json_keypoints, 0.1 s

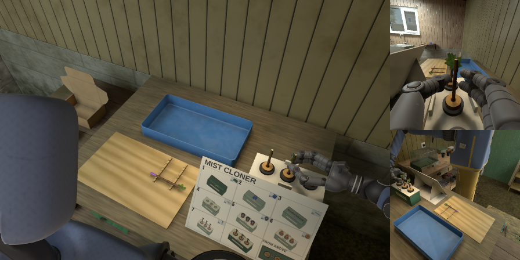R 628 -462 222, 37 92 -14, 93 -37 0, 18, tips 0 -20 176, 15 20 178, -15 20 178. Base. Camera -39 -230 1068, 67 13 -74, 18 -98 -1
{"arm": {"points": [583.5, -572.6, 238.7, 610.2, -455.4, 221.6, 645.1, -469.3, 221.7], "thumb": [0.0, -20.5, 176.3], "index": [15.2, 19.6, 178.2], "middle": [-15.2, 19.7, 178.1]}, "base": [0.0, 0.0, 0.000]}

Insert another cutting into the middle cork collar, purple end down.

{"arm": {"points": [584.3, -571.0, 238.9, 613.4, -454.7, 221.8, 643.6, -466.8, 221.9], "thumb": [0.0, -16.5, 176.3], "index": [15.2, 14.6, 178.2], "middle": [-15.2, 15.7, 178.1]}}
